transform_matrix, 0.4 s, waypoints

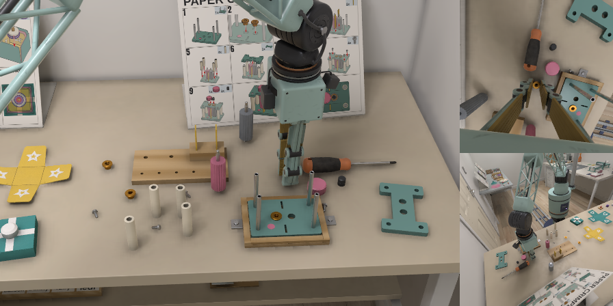R 642 -672 31, 0 0 -100, -99 -13 0, 21. Base. Camera -322 -510 869, 77 -3 -63, -5 -100 0
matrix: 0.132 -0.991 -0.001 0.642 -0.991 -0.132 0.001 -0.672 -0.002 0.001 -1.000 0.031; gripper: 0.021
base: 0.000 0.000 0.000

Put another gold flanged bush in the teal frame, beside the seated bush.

matrix: 0.132 -0.991 -0.002 0.629 -0.991 -0.132 0.001 -0.672 -0.001 0.001 -1.000 0.107; gripper: 0.013
